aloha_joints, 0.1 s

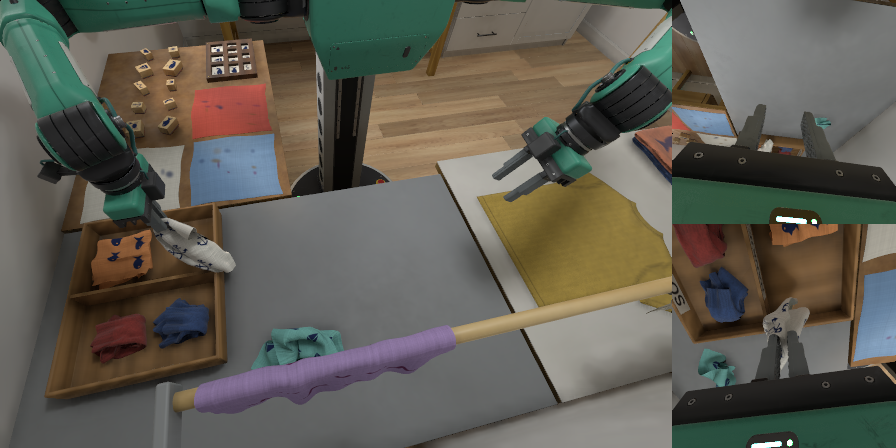R joints 107 89 -108 113 -90 88 -66, 449 -516 214, 0 1 -100, -100 1 0, 10. L joints 103 50 -105 111 -66 60 -42, 536 141 251, -5 -47 -88, 100 -8 -1, 43. Torso joints 652. Base. Camera 826 -283 719, -50 15 -85, 24 97 3
[1.793, 0.872, -1.840, 1.929, -1.144, 1.049, -0.731, 0.39, 1.866, 1.548, -1.891, 1.965, -1.563, 1.537, -1.149, 0.09, 0.652, 0.000, 0.000, 0.000]

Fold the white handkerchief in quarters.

[1.793, 0.872, -1.840, 1.929, -1.144, 1.049, -0.731, 0.39, 1.879, 1.516, -1.859, 1.979, -1.518, 1.568, -1.105, 0.05, 0.652, 0.000, 0.000, 0.000]
